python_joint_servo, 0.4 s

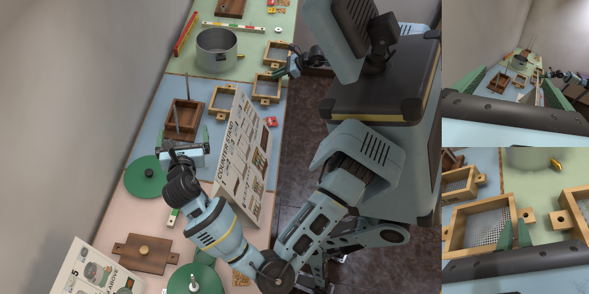R joints 12 52 -3 111 -131 36 0, 499 -388 37, 76 25 -61, 31 -95 0, 11. L joints 44 59 10 106 -58 63 -38, 504 342 394, 50 -85 -13, -85 -51 8, 110. Torso joints 426. Base. Camera 77 925 1220, 29 -55 -78, -89 -46 -1
right.servo_j([0.213, 0.900, -0.052, 1.931, -2.280, 0.630, -0.006])
right.gripper.move(0.011)
left.servo_j([0.772, 1.026, 0.176, 1.848, -1.011, 1.107, -0.669])
left.gripper.move(0.110)
torso.move(0.426)
base.move(0.000, 0.000, 0.000)

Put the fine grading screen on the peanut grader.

right.servo_j([0.246, 0.911, -0.024, 2.003, -2.299, 0.725, 0.058])
right.gripper.move(0.000)
left.servo_j([0.771, 1.026, 0.177, 1.847, -1.011, 1.107, -0.670])
